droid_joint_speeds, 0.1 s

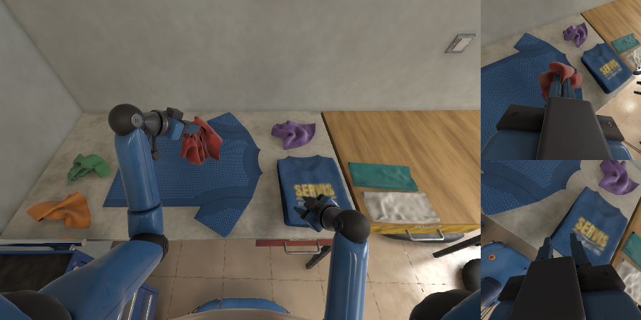R joints 10 -18 139 19 -85 -55, 428 -207 1000, 61 21 -76, 65 -69 32, 36. L joints 6 25 119 35 -103 -25, 611 147 1176, 58 -50 -64, -65 -76 0, 6. Torso joints 730. Base. Head 0 52. Camera 106 0 1650, 62 0 -78, 0 -100 0

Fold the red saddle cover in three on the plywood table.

[0.01, 0.00, 0.00, 0.00, 0.00, 0.00, 0.62, -0.15, 0.09, 0.01, -0.07, 0.17, 0.12, 0.97, 0.000, 0.000, 0.000, 0.00, 0.00, 0.00]
